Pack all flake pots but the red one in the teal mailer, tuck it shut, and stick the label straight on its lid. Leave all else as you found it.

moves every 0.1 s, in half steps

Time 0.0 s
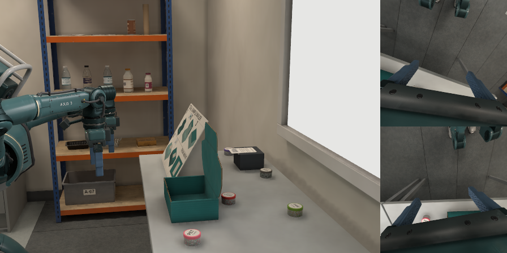C513 R426604561499600500467500594110e377551504 L416615659499600500467500594110e369582715

hold
R500498500 L500498500
R500490500e500490500 L500490500e500490500
R500480500e500480500 L500480500e500480500
R500470500e500468500 L500470500e500470500
R500462500e500462500 L500462500e500462500
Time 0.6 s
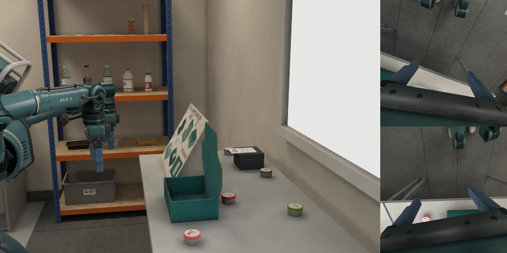C513 R426600561499600500467500594110e377547504 L416611660499600500467500594110e369578715

R500454500e500456500 L500454500e500456500
R500446500e499454501 L500446500e500450497
R500448500e499454501 L500448500e500452497
R500456500e500456500 L500456500e500458500
R500456500e500456500 L500456500e500456500
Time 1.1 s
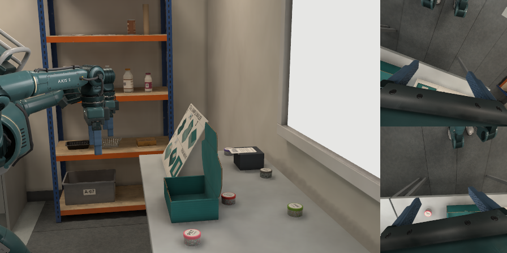C513 R426587561499600500467500594110e377535504 L416598660499600500467500594110e370566715

R500460500e500458500 L500460500e500458500
R500458500e500458500 L500458500e500458500
R500458500e500458500 L500458500e500458500
R500458500e500458500 L500458500e500458500
R500460500e500458500 L500460500e500460500
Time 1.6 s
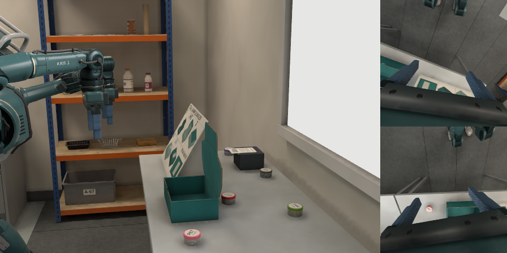C513 R426575561499600500467500594110e377524505 L416586660499600500467500594110e370554715

R500460500e500458500 L500460500e500458500
R500456500e500456500 L500456500e500456500
R500456500e500456500 L500456500e500456500
R500460500e500458500 L500460500e500458500
R500460500e500460500 L500460500e500458500
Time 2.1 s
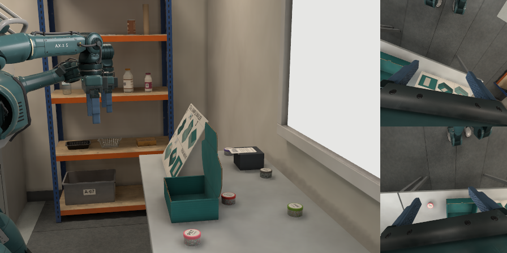C513 R426564561499600500467500594110e377512505 L416575659499600500467500594110e370543715

R500460500e500460500 L500458500e500460500
R500458500e500458500 L500458500e500460500
R500458500e500458500 L500460500e500460500
R500458500e500458500 L500460500e500458500
R500460500e500460500 L500460500e500458500
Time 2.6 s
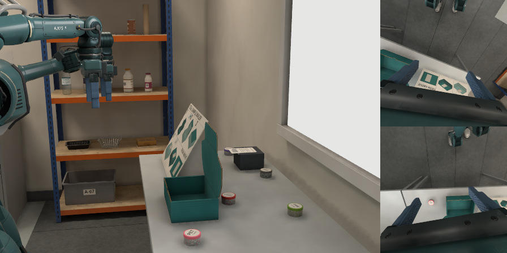C513 R426553561499600500467500594110e376501505 L416564659499600500467500594110e370532715

R500460500e500460500 L500458500e500458500
R500462500e500460500 L500460500e500460500
R500466500e501462499 L500466500e500464503
R500476500e503468497 L500476500e500470503
R500486500e501480499 L500488500e500482503
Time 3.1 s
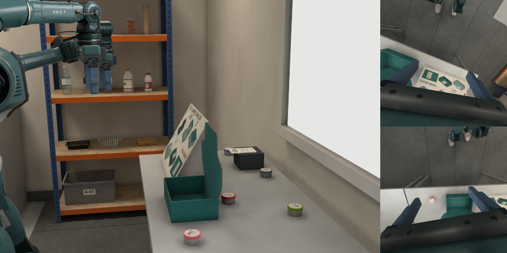C513 R426544561500600500467500594110e377491504 L416555659499600500467500594110e369522715

hold
hold
hold
L500496500
hold
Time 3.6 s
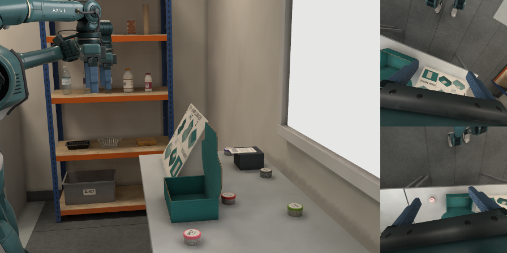C513 R426543561499600500467500594110e377490504 L416554660499600500467500594110e369521715

B501500498
B506500490
B513500478
B522500464
B529500452
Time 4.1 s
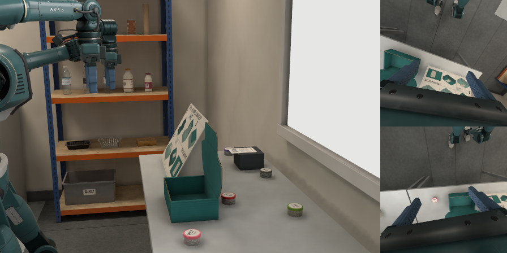C513 R427543556500600500473500596110e375490502 L423554655499600500473500596110e380521713

B535500442
B540500433
B543499427
B545499425
B546498423
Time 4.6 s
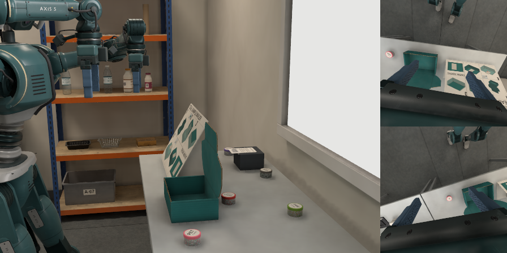C513 R431543536499600500497500600110e367490497 L452554633499600500497500600110e424521700

B545499424
B542499429
B538499436
B533499444
B527500454
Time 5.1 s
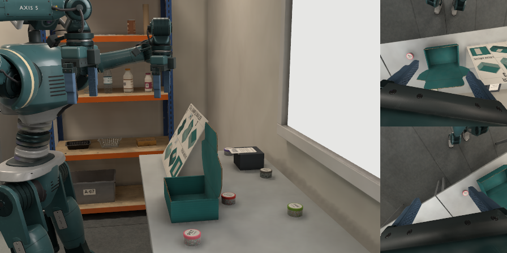C513 R430543515499600500523500597110e358490493 L474554603499600501522500597110e464521675

B521500465
B512500479
B505500492
B501500499
B501500499
